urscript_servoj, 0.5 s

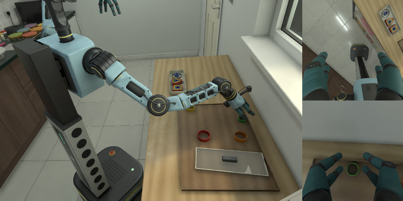R joints 16 46 15 66 23 -60 112, 507 -699 71, 44 -47 -77, -73 -69 0, 47, tips 19 -31 131, 19 32 131, -19 31 131, -19 -31 131. L joints 155 26 -129 80 -36 101 -52, 437 167 477, 0 0 -100, 0 -100 0, 112, tips 19 66 131, 19 -66 131, -19 -66 131, -19 66 131. Torso joints 685. Base. Camera -335 -932 775, 54 59 -60, 68 -73 -10
servoj([0.2810, 0.8030, 0.2673, 1.1480, 0.4012, -1.0514, 1.9501]) # right
rq_move(148) # right
set_thumb([0.019, -0.031, 0.131]) # right
set_index([0.019, 0.032, 0.131]) # right
set_middle([-0.019, 0.031, 0.131]) # right
set_ring([-0.019, -0.031, 0.131]) # right
servoj([2.7072, 0.4587, -2.2490, 1.3915, -0.6320, 1.7646, -0.9017]) # left
rq_move(0) # left
set_thumb([0.019, 0.066, 0.131]) # left
set_index([0.019, -0.066, 0.131]) # left
set_middle([-0.019, -0.066, 0.131]) # left
set_ring([-0.019, 0.066, 0.131]) # left
set_torso([0.685])
set_base([0.000, 0.000, 0.0000])

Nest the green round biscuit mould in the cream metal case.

servoj([0.2828, 0.7770, 0.2576, 1.0902, 0.3862, -0.9786, 1.9440]) # right
rq_move(158) # right
set_thumb([0.019, -0.028, 0.131]) # right
set_index([0.019, 0.028, 0.131]) # right
set_middle([-0.019, 0.028, 0.131]) # right
set_ring([-0.019, -0.028, 0.131]) # right
set_base([0.000, 0.000, -0.0001])
